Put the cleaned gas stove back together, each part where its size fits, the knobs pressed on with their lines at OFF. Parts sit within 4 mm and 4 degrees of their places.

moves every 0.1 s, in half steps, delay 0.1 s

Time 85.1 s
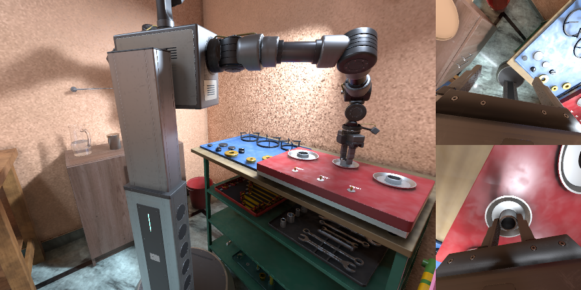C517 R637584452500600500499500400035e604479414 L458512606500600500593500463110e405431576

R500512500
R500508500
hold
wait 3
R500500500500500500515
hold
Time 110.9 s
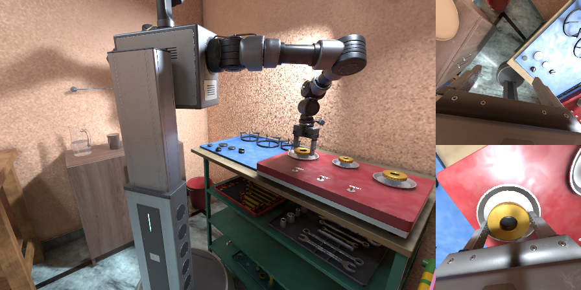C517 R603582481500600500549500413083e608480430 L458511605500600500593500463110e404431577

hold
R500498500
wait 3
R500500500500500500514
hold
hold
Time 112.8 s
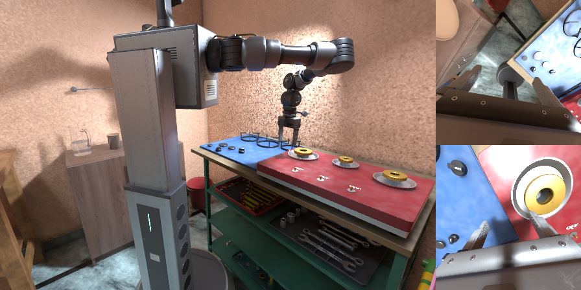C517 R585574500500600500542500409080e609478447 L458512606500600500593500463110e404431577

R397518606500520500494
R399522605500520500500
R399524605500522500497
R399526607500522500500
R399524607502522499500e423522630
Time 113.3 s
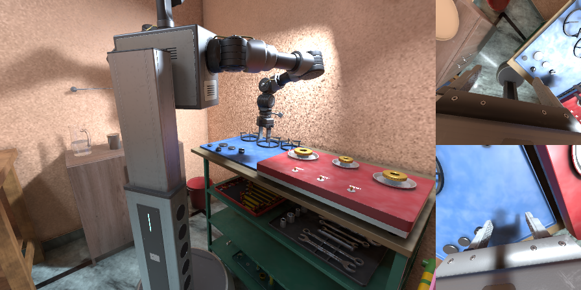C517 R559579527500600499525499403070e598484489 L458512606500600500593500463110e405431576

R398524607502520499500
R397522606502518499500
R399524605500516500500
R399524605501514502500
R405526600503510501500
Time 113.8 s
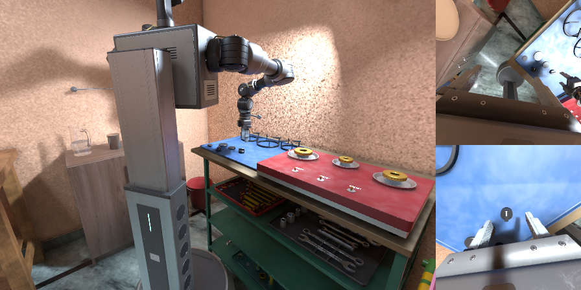C517 R535585553500600499510499401070e575491516 L458512606500600500593500463110e404431577

R413530591502506499500
R436532567
R464532539
R487524516
R498514505
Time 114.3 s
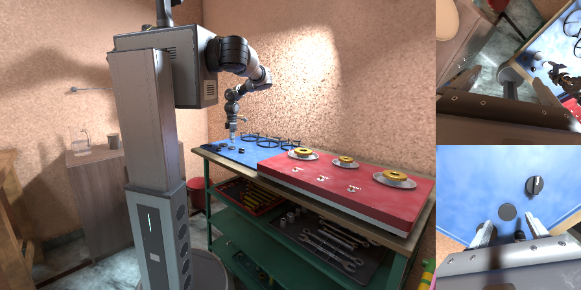C517 R521592567500600499507499400070e558496526 L458512606500600500593500463110e405431577

hold
R502502499
hold
hold
hold
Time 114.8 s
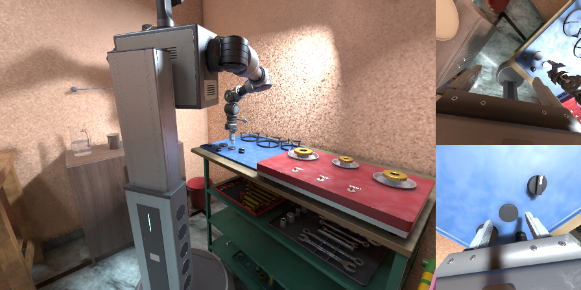C517 R521593567500600500507500400070e557497527 L458512606500600500593500463110e404431577

hold
hold
R502500499
hold
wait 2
R499518498e493508503
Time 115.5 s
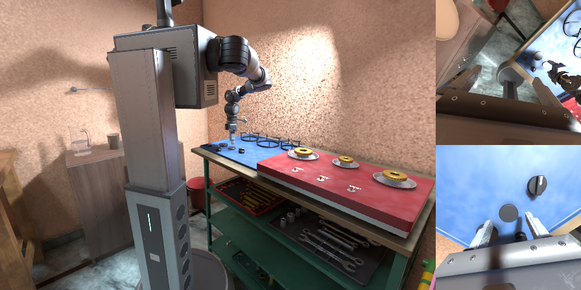C517 R522593567500600500507500400070e557497527 L458512606500600500593500463110e404431577

R497536499e489516500
R497544499
R500540500
R500532500
R499524498501500502469
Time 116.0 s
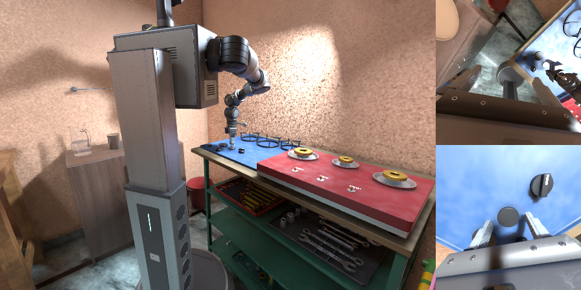C517 R521601567500600500507500400070e555502526 L458512606500600500593500463110e404431577

R500512500
hold
hold
hold
hold
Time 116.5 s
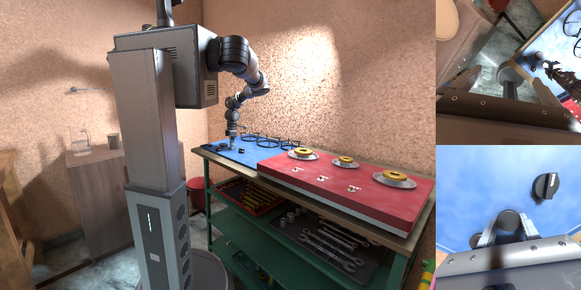C517 R521603567499600500507500400049e555503526 L458512606500600500593500463110e404431577

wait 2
R501478497
R507454491499500498500
R527434470
R547432444
R574440414
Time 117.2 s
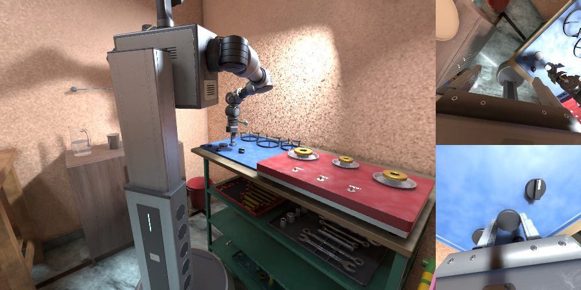C517 R525593562501600500507500400048e563496523 L458512606500600500593500463110e404431577

R589452398e616464422
R599464388e613466410
R599468383e609466399
R598468386e601468389
R599466383e596468376
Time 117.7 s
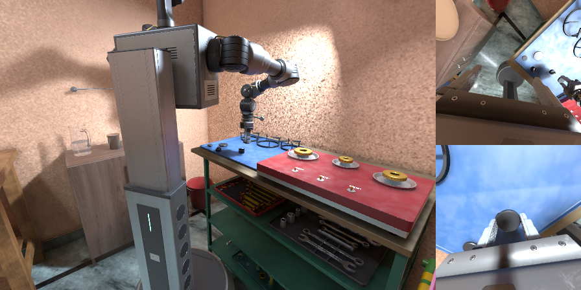C517 R545585540500600501507501400048e584490507 L459512606500600500593500463110e404431577

R599466383e586470367
R600468385e575468360
R598470386
R598468386
R597468384
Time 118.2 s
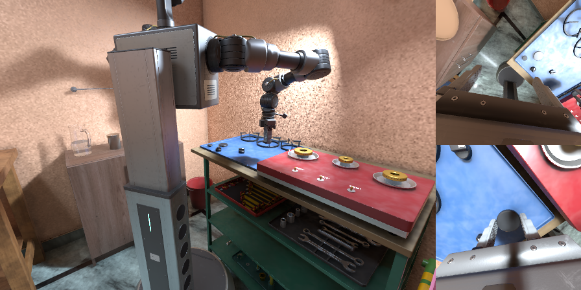C517 R571577510500600500508500400048e606482468 L459512606500600500593500463110e404431577

R598468386
R598474386
R599480383
R599486383
R600488385
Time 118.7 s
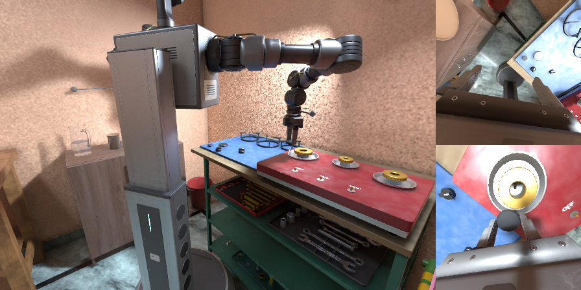C517 R592571485500600500508500400048e609478436 L458512605500600500593500463110e404431577

R600490385
R601492383
R599492383e459502402
R600492385e462502416
R598492386e469502435
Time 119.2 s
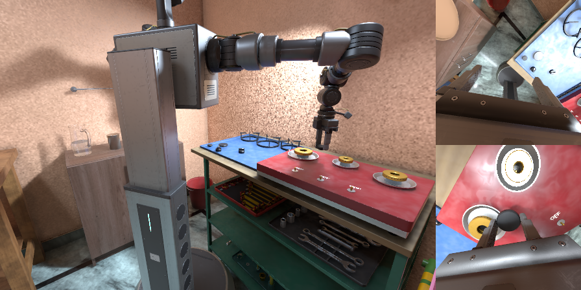C517 R618569455500600501507501400048e599477402 L458512605500600500593500463110e404431577

R599492383498500501500
R599490383
R602490384
R600490385499500498500
R597494390
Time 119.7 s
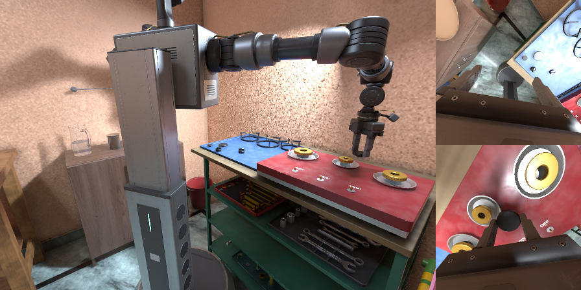C517 R639568430499600500507500400048e596476395 L458511606500600500593500463110e404431577

R584504406
R567518428
R541530457
R520534480
R505526496
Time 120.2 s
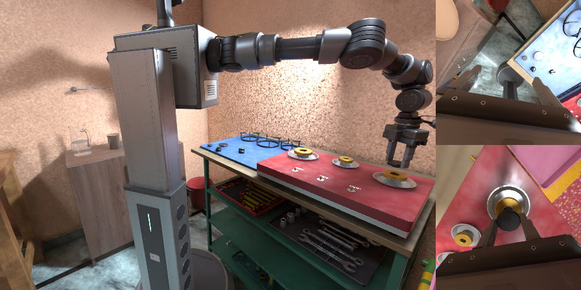C517 R655572412500600500507500400048e600476403 L459512606500600500593500463110e404431577

R501514502
hold
hold
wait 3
R496498501
hold
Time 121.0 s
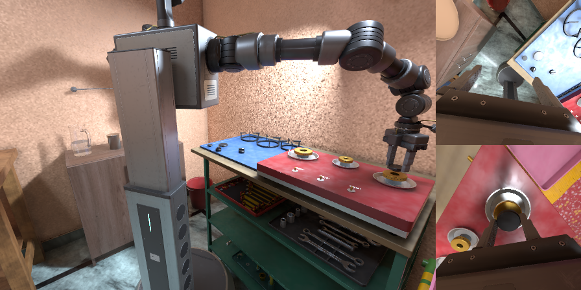C517 R656574412500600500507500400048e600477404 L458512606500600500593500463110e404431577

hold
hold
R501506502
R501512502
R501516502
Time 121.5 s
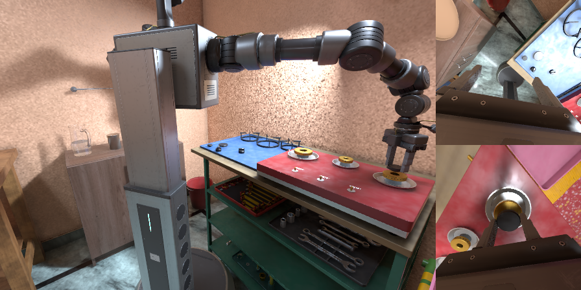C517 R655575412500600500507500400048e600477404 L458512605500600500593500463110e404431577

R501516502
R501516502
R500514500
R497508499
hold
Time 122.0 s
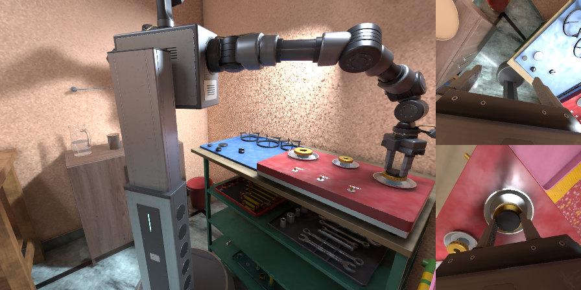C517 R656579412500600500507500400048e601478406 L458512606500600500593500463110e404431577

hold
hold
R498498501500500500514
hold
hold
R500500500
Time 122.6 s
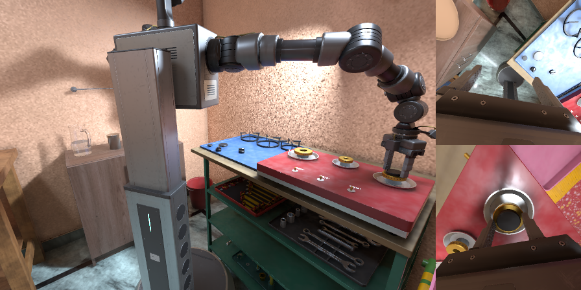C517 R655579412500600500507500400063e601478406 L458512606500600500593500463110e404431577

R500498500
R500480504
R494460513500502500500
R483458541500508500500
R469468572500516500495
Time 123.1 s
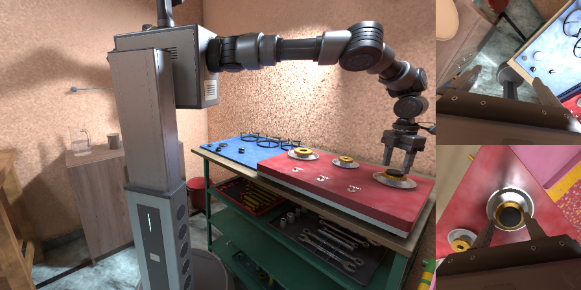C517 R654573415500600500505500400062e600476403 L459512605500600500593500463110e405431577

R457484606500528500500
R450494628500542500488
R444502641500552500500
R443504644500560500493
R444504641500566500500
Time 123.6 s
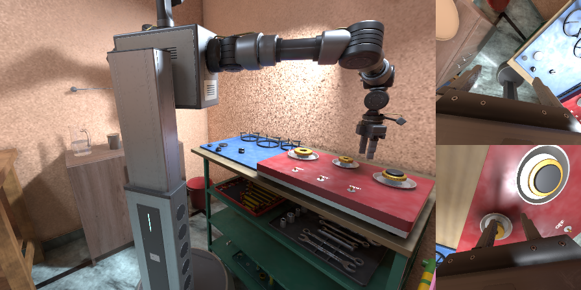C517 R643572444500600500472500404044e602476407 L458512606500600500593500463110e405431577

R444504641500570500494
R444504641501572502500
R443506642501574502494
R443506642500576500500e523502600
R444506641500576500500e519500611
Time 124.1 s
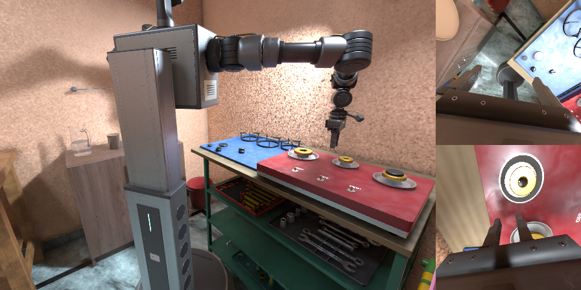C517 R630573477500600499424499435032e608478427 L458512606500600500593500463110e405431577

R445504643502574499500
R444508639500568500500
R443516637500562500500
R446526638500558500500
R447532636502550499500
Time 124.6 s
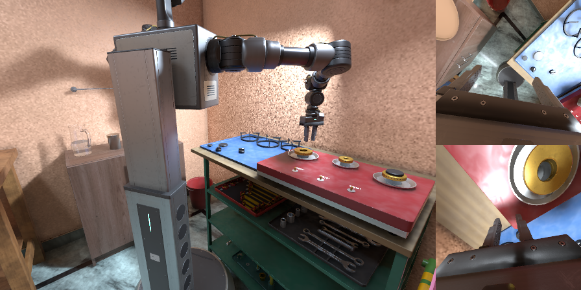C517 R618575507500600499402500480032e609480450 L458511606500600500593500463110e405431576

R447534636502540499500
R450540622500526500500
R459546601500512500500
R475546563
R486542531
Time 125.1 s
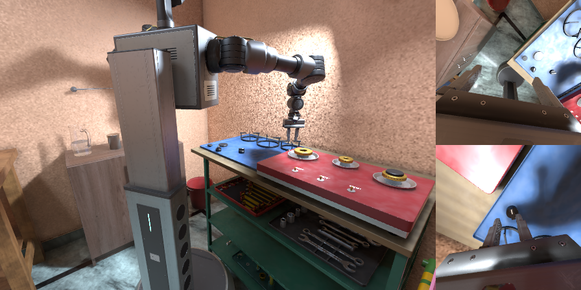C517 R607585535500600499400500504032e602488480 L458512606500600500593500463110e405431576

R497528508
R500514500
hold
hold
R498500501
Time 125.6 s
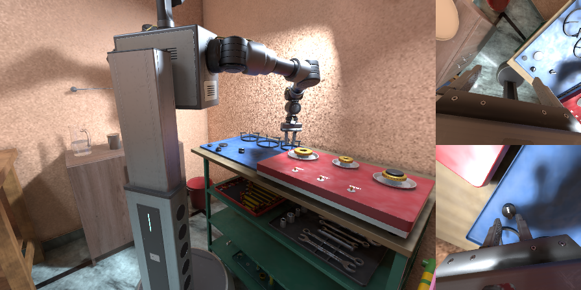C517 R606590538500600500400500504032e599492485 L458511605500600500593500463110e405431576

hold
hold
hold
hold
R501500497
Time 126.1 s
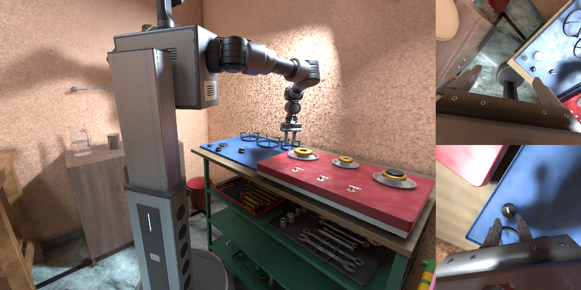C517 R606590538500600500400500504032e599492485 L458512606500600500593500463110e405431576

hold
hold
hold
R499516498e496504501
R497534497e493514509
R497548497
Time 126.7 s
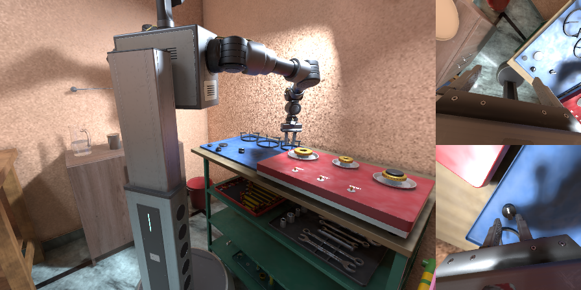C517 R606591537500600500400500504032e599492485 L458511606500600500593500463110e405431576

R500548500
R500538500
R500526500502502499468
R500512500
R500504500500500500500
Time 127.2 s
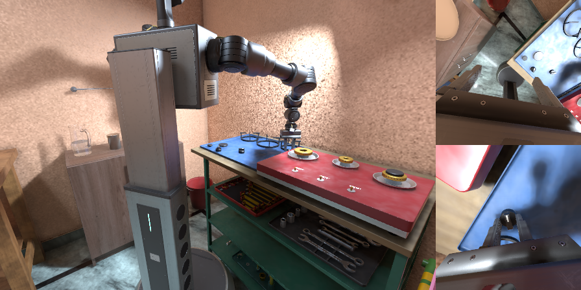C517 R606601537500600500400500505019e597498487 L458512606500600500593500463110e404431577

R500500500
hold
hold
hold
hold
R499478498
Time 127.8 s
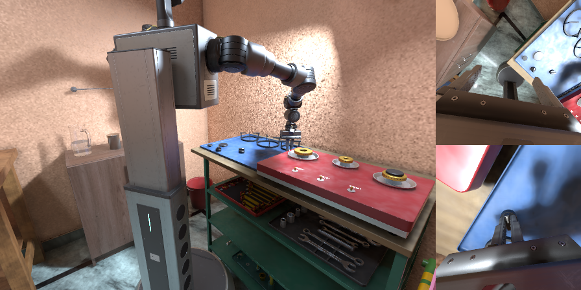C517 R606601537500600500400500504011e596498487 L458512606500600500593500463110e404431577

R499450492
R501414474500496500500
R500394449500490500500
R501392418501478502500e548430401
R502406392501464502500e544436385
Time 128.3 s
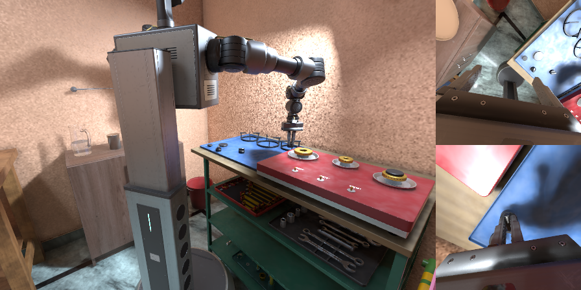C517 R606582529501600501400501498011e604486474 L458512606500600500593500463110e405431577

R502428369498448501500e536450369
R502446358498436501500e524464356
R501462352498426501500e514476351
R501472350499418503500e503480351
R500486348498412501500
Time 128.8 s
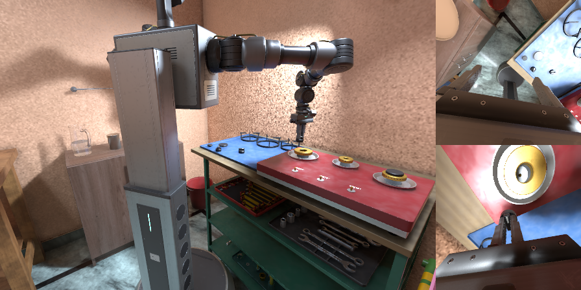C517 R606570497500600500415500448011e609478441 L458512606500600500593500463110e405431576

R500492348500408500500
R500498348500404500500
R502498347500402500500
R502498347498402501500
R501498350498406501500
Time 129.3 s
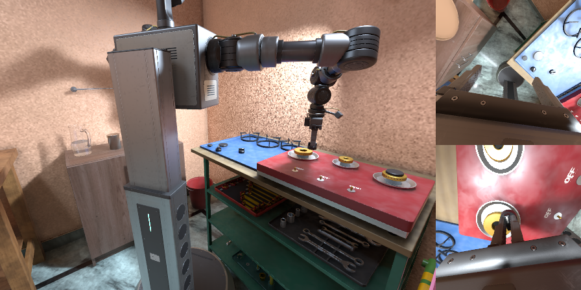C517 R607569465500600501468501405011e604477412 L458512606500600500593500463110e405431576

R502498347500408500500
R502498347500412500500
R502498347500420500500
R501498350500428500500
R501498350499440498500
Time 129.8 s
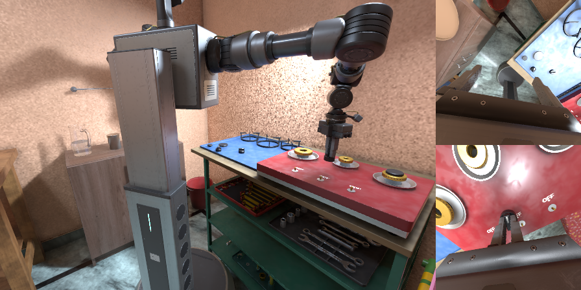C517 R607568429500600500537501407011e586473382 L458511605500600500593500463110e404431576

R503500356499454498500e418472431
R502510375499472498500e433486448
R501522401500486500500e452502465
R501532442
R503536473
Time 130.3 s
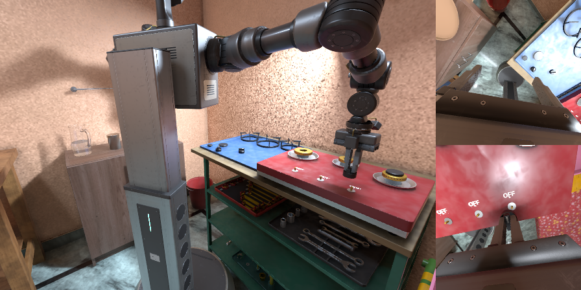C517 R607572398500600500561500420011e567469366 L458512605500600500593500463110e404431577

R502526495
R500514500
R498504501
hold
hold
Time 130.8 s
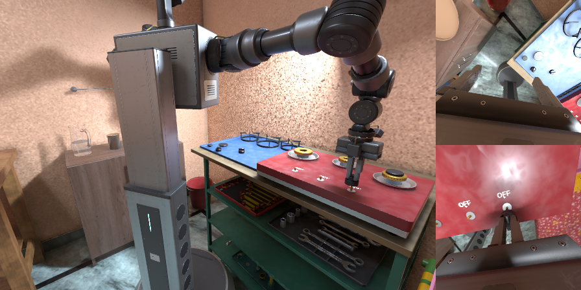C517 R608576397500600500561500421011e568471366 L458512606500600500593500463110e404431577

hold
hold
hold
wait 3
R505504507
R511508511
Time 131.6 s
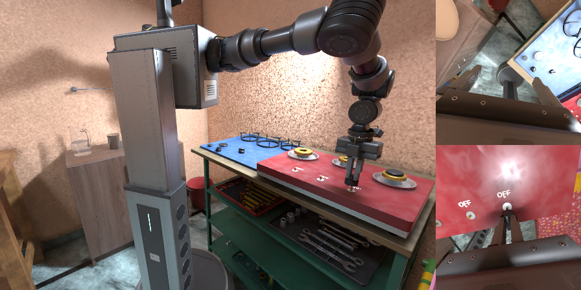C517 R608576397500600500561500421011e568471366 L458512605500600500593500463110e404431577

R516510513
R514512510
R508514505
R503516503
R501520502
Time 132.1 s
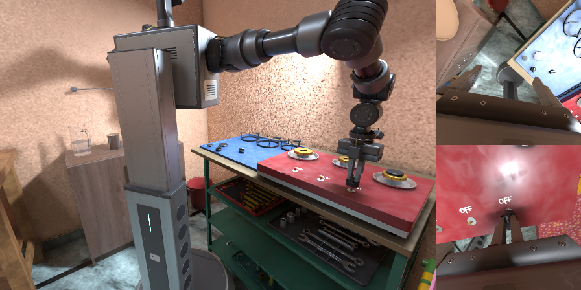C517 R610578400500600500561500420011e572473369 L458512606500600500593500463110e404431577

R498524501
R498518501
hold
hold
hold
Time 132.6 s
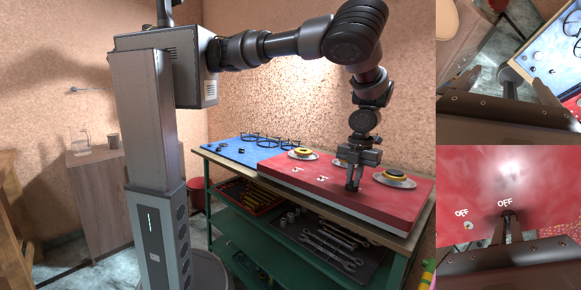C517 R610582400500600500561500421011e572474370 L459512605500600500593500463110e404431577

R500508500
R500516500
R500522500e506518504
R500528500e503518503
Re503516503
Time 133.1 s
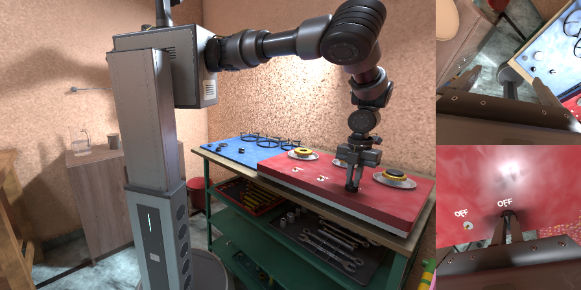C517 R610583400501600500560499420011e573475370 L457512606500600500593500463110e405431577

hold
R501516502
R500506500
R501500502
R499496503
hold
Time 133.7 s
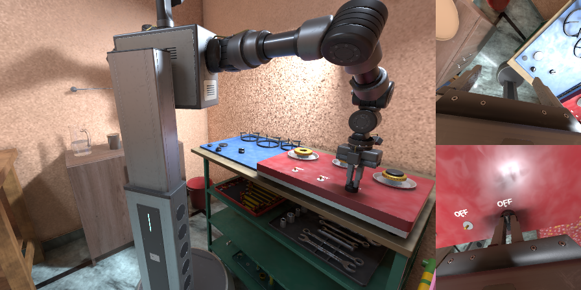C517 R610583400500600500561500420011e572475370 L458512605500600500593500463110e405431577

hold
hold
R498498501
hold
hold
hold
R500498500500500500500
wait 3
R498498501500500500518
hold
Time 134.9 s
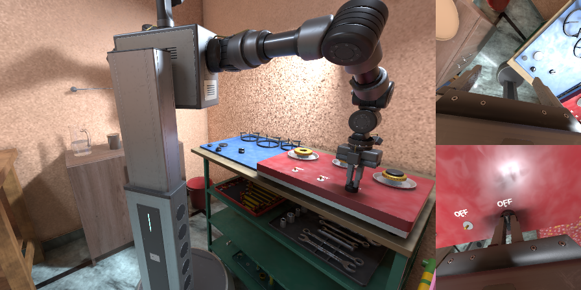C517 R610583400500600500561500420011e572475370 L458511606500600500593500463110e404431577

hold
R500500500
hold
R499486503
R496462506
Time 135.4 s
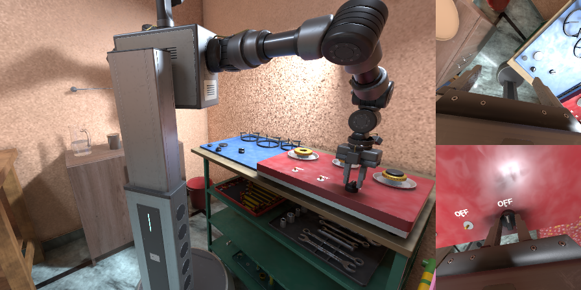C517 R610583400500600500561500420029e572474370 L458512606500600500593500463110e404431577

R488452524
R474458550500502500500
R458476587500506500500e518500514
R445492613501512502500e537516531
R436504631501516502500e557522549
